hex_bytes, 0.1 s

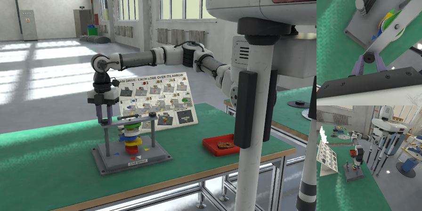R -217 377 1004, -1 100 -1, 97 0 -25, 30. Base. Camera 1383, -1 30 95, 100 2 0

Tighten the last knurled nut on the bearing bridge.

8008008008017FE9A4A2B800800800
